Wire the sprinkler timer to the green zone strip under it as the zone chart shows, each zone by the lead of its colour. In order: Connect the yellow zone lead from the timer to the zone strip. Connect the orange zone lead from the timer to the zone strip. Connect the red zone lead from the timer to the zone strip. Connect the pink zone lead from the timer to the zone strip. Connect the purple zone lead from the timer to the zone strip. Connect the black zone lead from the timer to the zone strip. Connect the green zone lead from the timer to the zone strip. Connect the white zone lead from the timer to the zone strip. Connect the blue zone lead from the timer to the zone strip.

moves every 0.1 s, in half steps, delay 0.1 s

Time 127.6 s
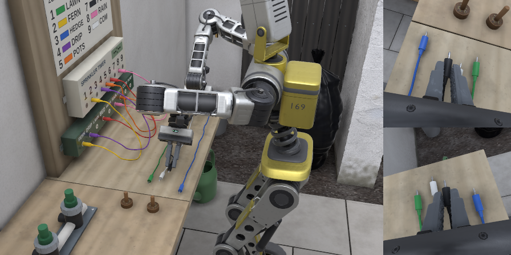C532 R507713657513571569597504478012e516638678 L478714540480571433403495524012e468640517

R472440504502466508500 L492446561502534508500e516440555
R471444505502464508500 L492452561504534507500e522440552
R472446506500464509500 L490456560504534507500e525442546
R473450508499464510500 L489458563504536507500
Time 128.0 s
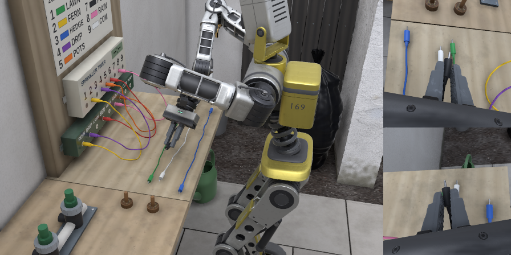C532 R500700657489570570599511505012e521628680 L477702553459570442413489548012e472625530

R470452507499466510500 L489460563506536506500
R468454508498466508500 L486460562506534506500e521466522
R466456509498466508500 L484462563506534506500e532450526
R467458511498464508500 L486464567506534506500e529456520
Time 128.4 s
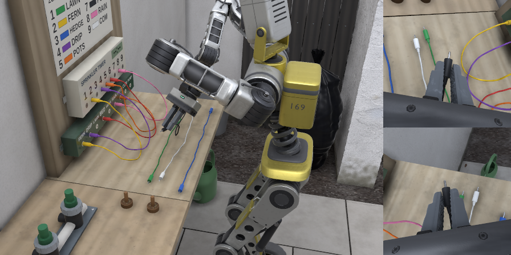C532 R494690659466570563594518530012e532621685 L474693567442570458429483569012e477617536

R467460511496464509500 L486466567507534505500
R465460510496464509500 L484466566507534505500
R464460508496464509500 L481466565507534505500
R462462509495466507500e569514531 L482468567507532505500
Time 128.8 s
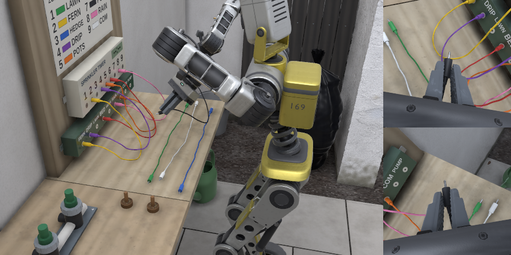C532 R486681661446569549581525554012e547621694 L471686582431569478450477584012e482610539

R458464511495466507500 L480470568509532504500
R455464513495464507500 L478470569508534502500
R452466512494464506500 L474470569508534502500e492508486
R448468513494464506500 L471472568508534502500
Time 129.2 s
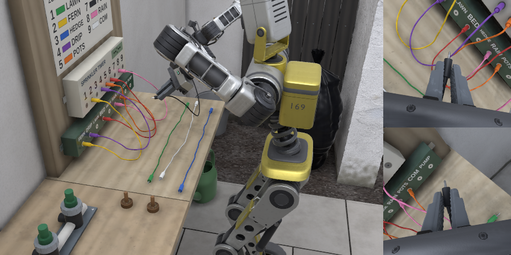C532 R477673664432567530562531572012e561626700 L466679597426567500473471592012e483608538

R443470513494464506500 L468474567510534501500
R434472513493466504500 L465474565510534501500
R425474513491466505500 L457474560509534500500
R414480513493468504500e467490493 L449478553509536500500
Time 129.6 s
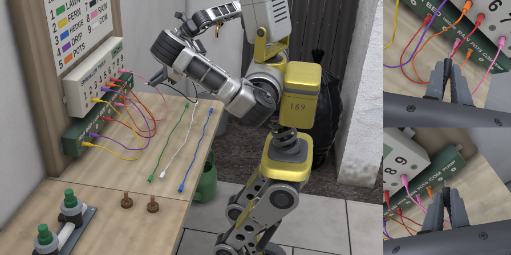C532 R463666667425566507541537583012e566630702 L459673612429566523498464593012e480610534

R408492516495472503500e450486488 L443480545509534500500
R418522513496478502500e443498488 L434484534509528500500
R434552509496486502500e450512491 L433488528506522499500
R463576504498492501500e467522498 L446494527
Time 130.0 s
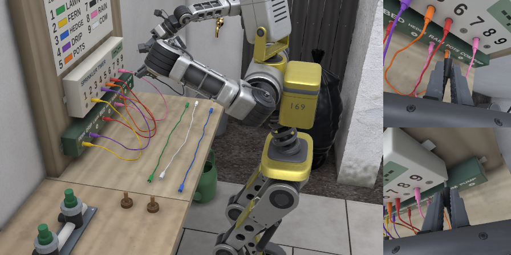C532 R445668670424564490523542588012e556628700 L445669621437564543519459589012e477615528

R489588501e480524502 L463498527
R502592499500500500500 L478500535500500500500
R501592497 L483504539
R501594497e487546505 L484516538
